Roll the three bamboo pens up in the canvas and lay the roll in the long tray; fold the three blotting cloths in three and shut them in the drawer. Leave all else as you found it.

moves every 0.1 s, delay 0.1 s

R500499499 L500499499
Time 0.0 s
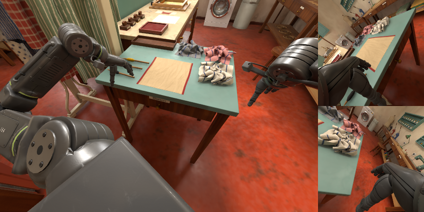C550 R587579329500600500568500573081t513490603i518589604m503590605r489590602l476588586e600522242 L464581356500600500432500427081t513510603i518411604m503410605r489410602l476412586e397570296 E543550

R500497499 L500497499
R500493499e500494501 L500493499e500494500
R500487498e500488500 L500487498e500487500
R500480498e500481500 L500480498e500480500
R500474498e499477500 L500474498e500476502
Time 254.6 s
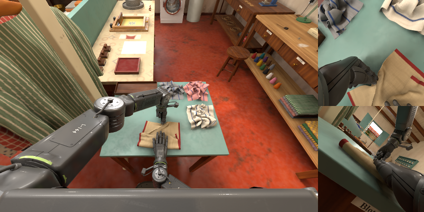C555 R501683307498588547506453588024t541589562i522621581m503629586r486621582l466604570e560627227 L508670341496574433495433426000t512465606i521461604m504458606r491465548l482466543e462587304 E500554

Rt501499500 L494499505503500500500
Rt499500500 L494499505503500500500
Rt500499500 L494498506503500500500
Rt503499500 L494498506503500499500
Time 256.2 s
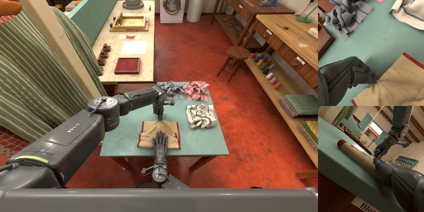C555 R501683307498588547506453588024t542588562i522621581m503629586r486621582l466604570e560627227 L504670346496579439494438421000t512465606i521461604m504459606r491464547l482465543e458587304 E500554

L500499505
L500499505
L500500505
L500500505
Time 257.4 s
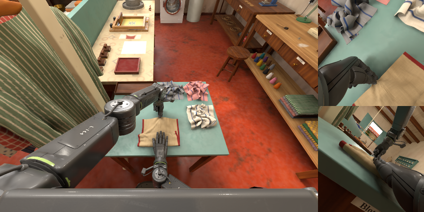C555 R501683307498588547506453588024t543588562i522621581m503629586r486622582l466604570e560627227 L504670352496579438495438421000t512465606i521461604m504459606r491464547l482465543e472587301 E500554

L499499499
Rt501499500i501499501
Rt499500500
hold
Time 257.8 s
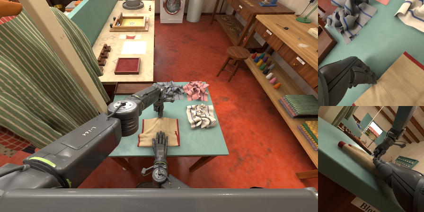C555 R501683307498588547506453588024t543588562i523621581m503629586r486622582l466604570e560627228 L504671352496579439494438421000t512465606i521461604m504459606r491464547l482465543e474587300 E500554

Ri500499501
Rt500500501
hold
L500498500
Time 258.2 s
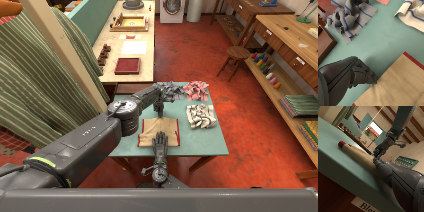C555 R501683307498588547506453588024t543588562i523620581m503629586r486622582l466604570e560627228 L504670352496579439495438421000t512465606i521461604m504459606r491464547l482465543e474587300 E500554

Rt499500500 L500498501502500500500e488501504
L500498502504500500500e477501508
Ri499499501 L499499503506500500500
Rt499500501 L498499503507500499500
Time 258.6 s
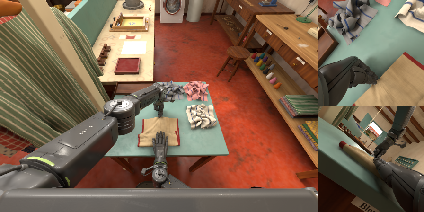C555 R501683307498588547506453588023t542589562i523620581m503629586r486622582l466604570e560627228 L504670352496580440495440420000t512465606i521461604m504459606r491464547l482465543e471587302 E500554

Ri499500501 L499499504507500499500
L499498504507500499500
L500498505507499500500
Rt501499501 L500499505507499500500e489503500
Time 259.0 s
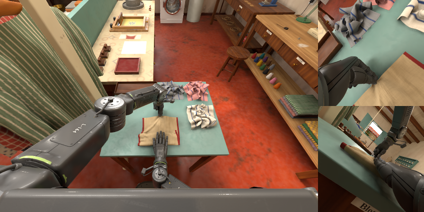C555 R501683307498588547507453588023t540589562i522621581m503629586r486622582l466604570e560627227 L504670354496585447494447416000t512465606i521461604m504459606r491464547l482465543e463586304 E500554

Rt503499500 L500499505508499500500e490504500
Rt504499500r499499501 L500499505508500499500
Rt504499500i500498501 L500498505508500499500
L500499505507500499500
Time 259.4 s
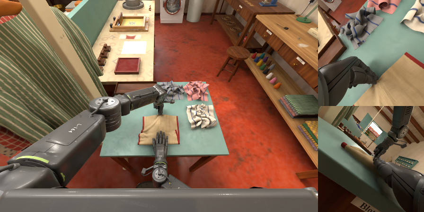C555 R501683307498588547506453588024t542588563i522621581m503629586r485622581l466604570e560627227 L504670356497589455495454411000t512465606i521461604m504459606r491464547l482465543e459587304 E500554

Rt502499500i501499500 L500499505507499500500
Rt501499500i501498500 L499499504507499500500
Rt501500500 L500499504506500500500
R500501500t501500500i501499499 L500499502504500499500
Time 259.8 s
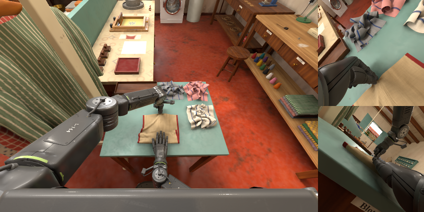C555 R501683307498588547506453588025t545587562i522621581m503629585r485622582l466604570e560627227 L504670359498593463495463407000t512465606i521461604m504459606r491464547l482465543e457587304 E500554

Rt501500500r501500500
hold
Ri500500501m500498502
hold
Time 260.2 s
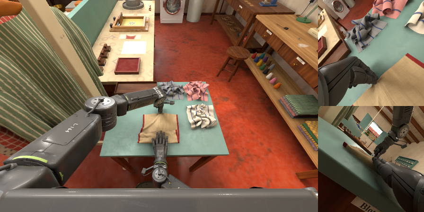C555 R501683307498588547506453588025t546587562i523620580m504630584r485622581l466604570e560627228 L504670359498594465495465406000t512465606i521461604m504459606r491464547l482465543e455587304 E500554

Rm500498503
Ri499499501
Rr500499501
Rt501500500m500497503
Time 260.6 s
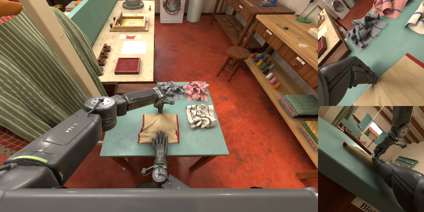C555 R501683307498588547506453588025t546587562i523620581m504630584r486622581l466604570e560627228 L504670359498594465495465406000t512465606i521461604m504459606r491464547l482465543e455587304 E500554

Ri499499502
Rm500497503r499500501 L500499500501500500500
Rt499500500 L500499502502500500500
Rm501497503 L500499503503500500500
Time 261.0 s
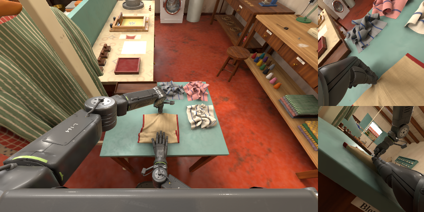C555 R501683307498588547506453588025t547587562i522620581m503629585r485622581l466604570e560627228 L504670360498594466495466406000t512465606i521461604m504459606r491464547l482465543e455587304 E500554

R500501499m501497504r500500499 L500499504504500500500
Rr500501498 L500499505505499500500
L500499506505499500500
Ri500501500r500501498 L500500506505499500500
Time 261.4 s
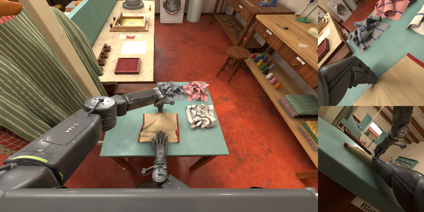C555 R501683307498588547506453588025t546587562i522620582m504629585r485621583l466604570e560627228 L504670362498595470496470405000t512465606i521461604m504459606r491464547l482465543e455587304 E500554

Rt501500500m500496504 L500500506505500500500
L500500506505500500500
L500499506505499500500
Ri501500499m499496504r500502496 L500499505505499500500
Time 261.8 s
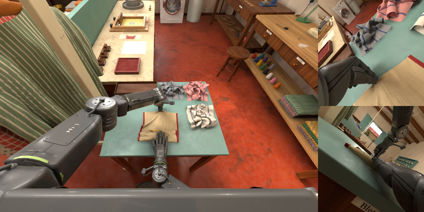C555 R501683307498588547506453588025t547587562i522621582m504629585r485621583l466604570e560627228 L504670364498597475496475403000t512465606i521461604m504459606r491464547l482465543e456587304 E500554

Rr500502496 L499499504
R500501500m499499500r500502496 L499499502503500500500
Ri500500501m500502498r499502495
Rm500503498r499503494
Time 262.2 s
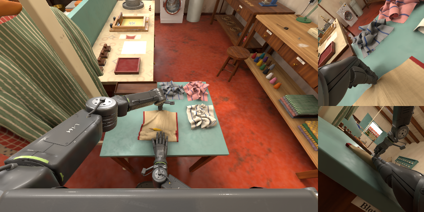C555 R501683307498588547506453588024t547587562i523621580m504626588r486622582l466604570e560627228 L504670366499598480497479402000t512465606i521461604m504459606r491464547l482465543e456587304 E500554

Rr499503493
Ri500499501m500501499r499503495
Rm500501499r500500499
Ri500499500r500498504
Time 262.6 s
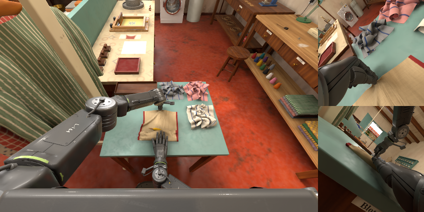C555 R501683307498588547506453588026t547587562i523622580m504629586r485625577l466604570e560627228 L504670366499598480497480402000t512465606i521461604m504459606r491464547l482465543e456587304 E500554

Rm500499500
R500499499i500500499m500499501r501497504
R500495498i500500499r500499501 L500499499
R501488497499500500500 L500497499499500499500
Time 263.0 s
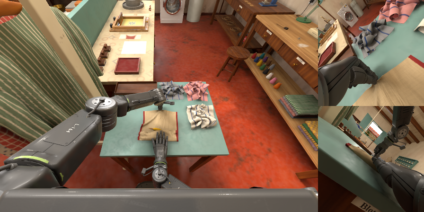C555 R501683307498588547506453588025t547587562i523621581m504628586r485623581l466604570e560627228 L504670366499598480497480402000t512465606i521461604m504459606r491464547l482465543e456587304 E500554

R503481496i500500498r500499500 L500495498
R504475495499500500500i500501499r500499501 L500494497
R507474497498499501500i500502498 L500493496499499499500
R509476498497499502500 L500491496499499498500
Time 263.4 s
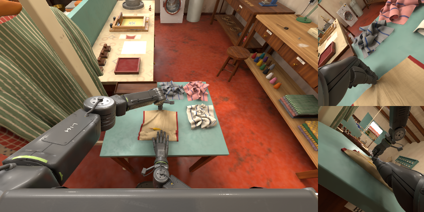C555 R502677306498589546506454589024t547587562i523620583m504629586r485621582l466604570e562627225 L504669365499598479496479402000t512465606i521461604m504459606r491464547l482465543e454587304 E500554

R514478501497498503500i500502498 L499490497499499497500
R517480502496498503500 L499489497499499496500
R522482503496498503500 L499488497498499496500
R525483504496499503500 L499487496498499496500e488492504
